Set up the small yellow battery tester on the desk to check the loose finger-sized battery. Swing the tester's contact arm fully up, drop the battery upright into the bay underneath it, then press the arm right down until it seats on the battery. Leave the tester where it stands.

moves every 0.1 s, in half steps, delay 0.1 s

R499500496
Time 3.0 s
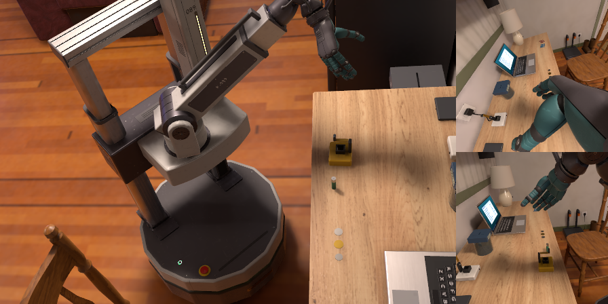C549 R545747530578562493467531411093t515490622i521603619m504605623r487605619l472601598e493726556

Rm500499500
Ri498500500m500485501r500493502l500498501
Ri496500500m500461494r500464501l501481507
Ri495500500m501443477r501442485l504457503
Rm502451466r503441464l509441481
Rm502472472r504464462l509454467
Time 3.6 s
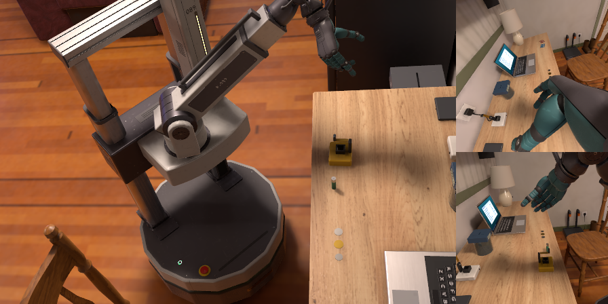C549 R545747530578562493467531411074t515490622i517603619m505554610r487556614l474568605e493726556

Rm501490485r503486474l506477471
Rm501497494r501496489l503494489
Rr500499495l501499498
R501502498l501499498
R501512498e501512502
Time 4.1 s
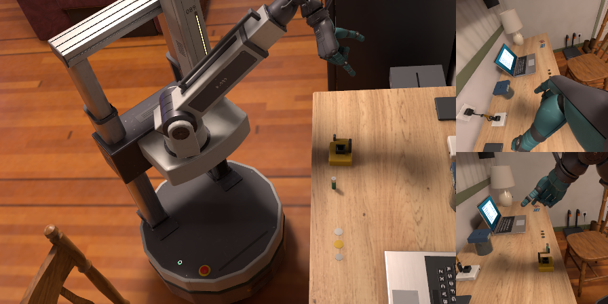C549 R545747530578562493467531411065t515490622i516603619m507536587r491532580l481533574e493726556

R499524498r500499498l501500498e501524502
R499534496e498534501
R499544496r500500499l501500499e500544500
R499546496e498546501
R499540498e501542502
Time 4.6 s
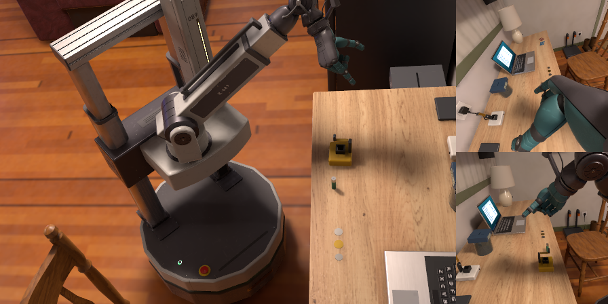C549 R545757530578562493467531411065t515490622i516603619m507536587r491531578l481532571e493734556

R499542498e501542502
R499538498e500540500
R499540496e500542500
R499542496e500544500
R501546498e500546500
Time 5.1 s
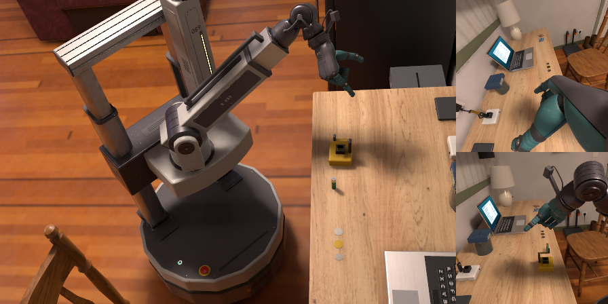C549 R545768530578562493467531411065t515490622i516603619m507536587r491532578l481532571e493746556

R501544498e501544502
R499542496e500544500
R499544496e500544500
R499538498e502540499
R499536498e500536500
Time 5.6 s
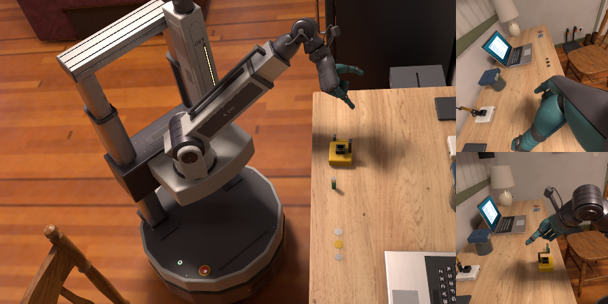C549 R545780530578562493467531411065t515490622i516603619m507536587r491532578l481532571e493758556

R499538498e500538500
R499536498e500536500
R499528498e501530502
R499516496e500518500
hold
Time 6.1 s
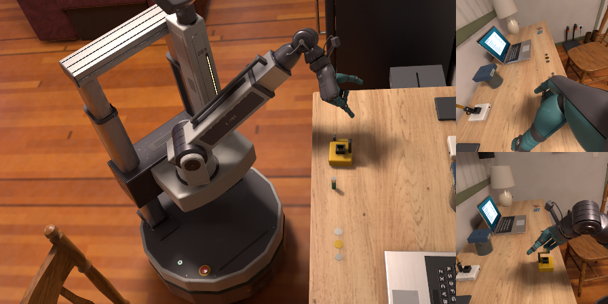C549 R545789530578562493467531411065t515490622i516603619m507536587r491532578l481532571e493768557

R501500498
hold
hold
hold
R484500488498496507500t500503500i500498501
R469500478494492516500t500507500i499495502
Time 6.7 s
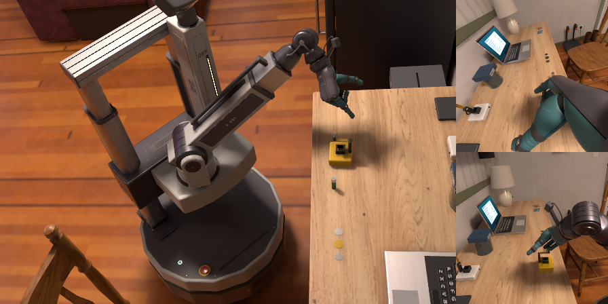C549 R545790530578562493467531411065t515490622i516603619m507536587r491532578l481532571e493768557

R458500470492490523500t500509500i499492502
R453500466491490526500t500510500i500490502
R448500465489488526500t500510500i500490502
R448500465489488528500t500511500i500494501
R450504464489488528500t500510500i500495501
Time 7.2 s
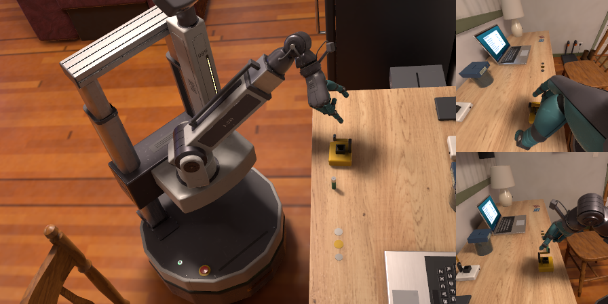C549 R533790523565576494472517406046t515503622i515591621m507536587r491532578l481532571e487766551

R453508466489490528500t500508500i500494501
R464516469490492524500t500506500i500491501
R478522475493492519500t500505500i500490501
R491520484496494514500t500504500
R502514493496496509500t500504500i500498500
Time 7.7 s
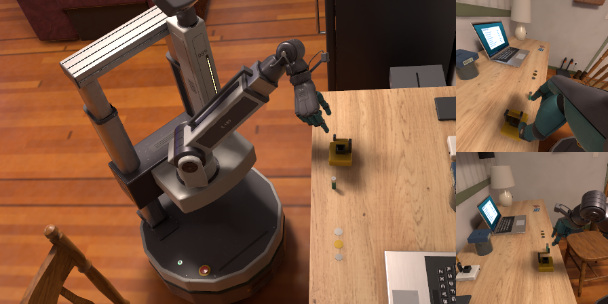C549 R521794515546588493479503402028t515515622i515580623m507536587r491532578l481532571e482768545

R503508497t500499500i500502500
Rt500499500i500503500
Rt500501500
hold
Rt500502500
hold
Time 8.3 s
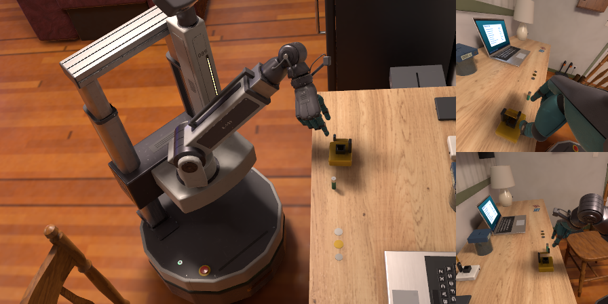C549 R521796514543590492481500402024t515519622i515580623m507536587r491532578l481532571e483769545

hold
Rt500504499
Rt501517495i501486499m500499497r500499497l501500497
R501500496t500499500i500502500m499500500r500500499l501500500
Ri500502499m500500501
Rt499493502i499501500r500500501
Rt500497501i500498500
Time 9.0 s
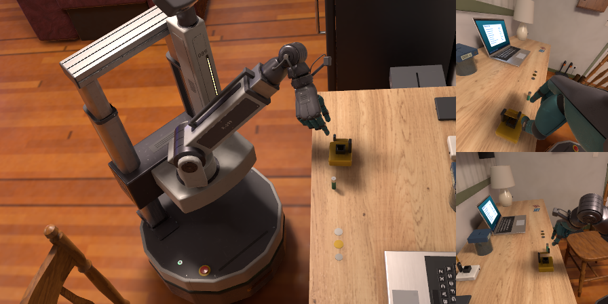C549 R521796514543590492481500402019t515523621i516578623m506536587r491531577l482532570e483769545

Rt500499500i500499500
R501504496t500502500i500497500
R505520496t500506500i499493500
R512536497t500505500
R515546496t500501500i500496500
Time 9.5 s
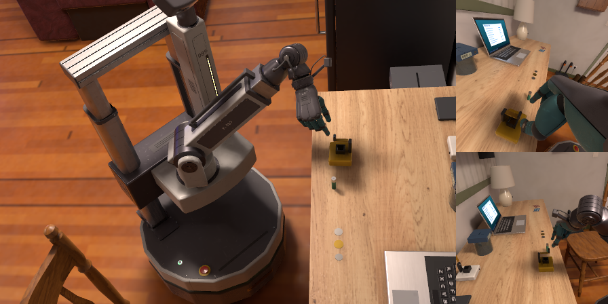C549 R522798514543590492481500402017t515522622i515572623m507536587r491531578l482532570e484771545

R517548495t500506499i501492499m500499497r500499497l501500498
R515536496500498500500t500501500i500497500m499500500r500500499l500501500
R509522495t500503500i501496499
R505512496t500503500i500502500m500501501r500500501
Rt500504500i500503500l501500501
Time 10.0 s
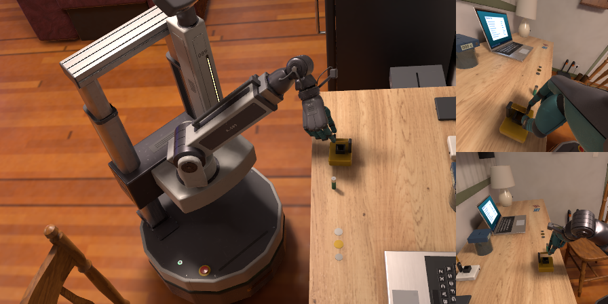C549 R526808513543590492481500402008t515527622i515565623m506536587r491531577l481532570e486780544

Rt500504500i499505501
R499500498t500504500i500504500
Rt500503499i500498500m500500499r500500499l501500500
Rt499500500i500497500m499500500
Rt500501500i501494499m500500501
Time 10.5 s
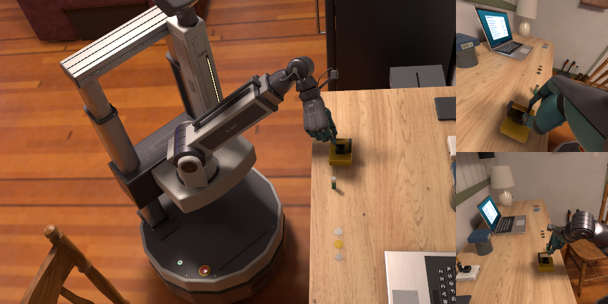C549 R526809513543590492481500402005t515533622i515569623m506536587r491531578l482532570e486780544

Ri501494499m500500501
Ri500497499
Rt500502499i499500500m500500499
Rt500505498i500498500m500498496r500499496l501499497
Rl501499496
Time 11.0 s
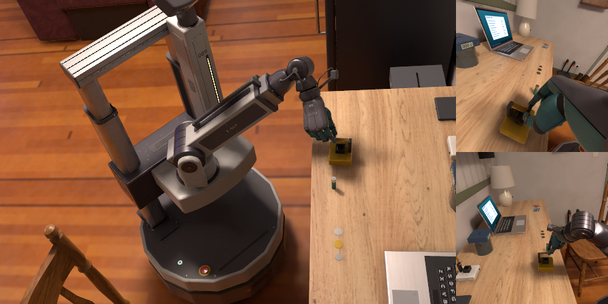C549 R526809513543590492481500402001t515534621i516564622m506536587r491531578l482532570e486780544

Ri501496500m500498496r500499496
Rt501506499i501495499m500498496r500499496l502499496
Ri501495499m501498496r500499496l501500496
R501494496m501499496r500499496
R503486495i500495499m500499496r500499496l501500497
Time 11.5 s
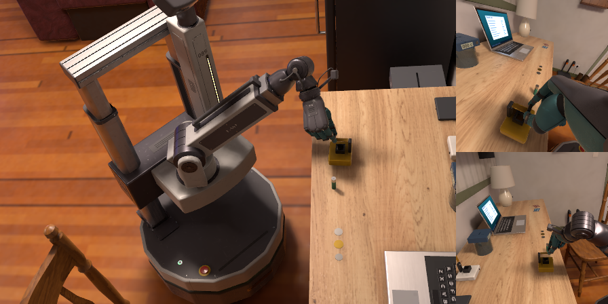C549 R526809513543590492481500402000t515536621i516563622m507533580r492529572l483531563e486780544

R507478496r500499496
R513474496m500500497r500500497
R521472494
R527474492
R531480491i501494499m500500498r500500498
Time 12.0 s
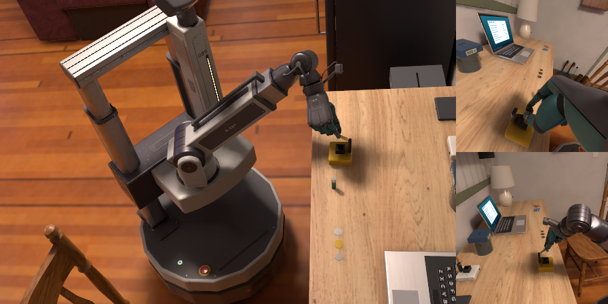C549 R530803512542590492481500402000t515536621i516563622m507533575r492529568l483531560e490775544

R535486490
R533494493
R529500494
R523502493
R517504495
